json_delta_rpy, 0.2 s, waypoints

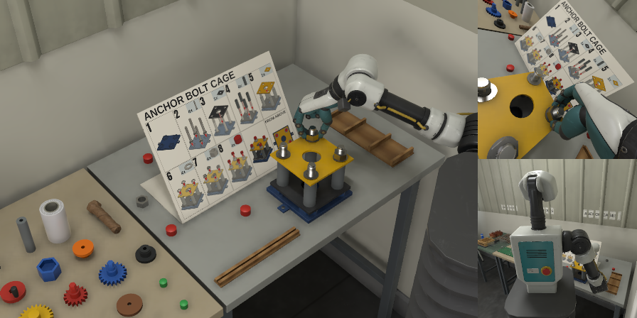R 467 -328 144, 0 0 -100, 100 3 0, 22, tips 11 29 123, 24 66 125, 6 66 125, -10 41 58, -21 40 53. Base. Camera 163 989 1237, 27 -70 -66, -94 -34 -2

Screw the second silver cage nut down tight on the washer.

{"arm": {"position": {"x": 0.5, "y": 1.7, "z": 1.0}, "rotation": {"roll": -0.4, "pitch": -0.2, "yaw": -29.5}, "grip": 0.07, "thumb": {"thumb_x": 10.1, "thumb_y": 25.0, "thumb_z": -9.0}, "index": {"index_x": -2.0, "index_y": -11.5, "index_z": -4.0}, "middle": {"middle_x": 0.0, "middle_y": -12.7, "middle_z": -5.0}, "ring": {"ring_x": 0.0, "ring_y": 0.4, "ring_z": -0.8}, "little": {"little_x": 0.2, "little_y": 0.4, "little_z": -0.7}}, "base": {"forward": -0.1, "left": 0.2, "turn_left": 0.0}}
